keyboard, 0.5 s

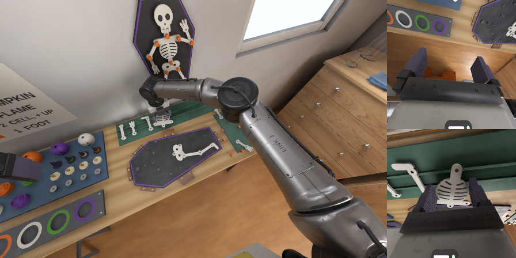R -162 535 383, 0 100 0, 88 0 47, 69. L -371 267 31, 0 100 0, 91 0 41, 94. Camera 586, 0 87 49, 100 0 0

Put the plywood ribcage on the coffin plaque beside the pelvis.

R> d20 r8 s117 e44 x10
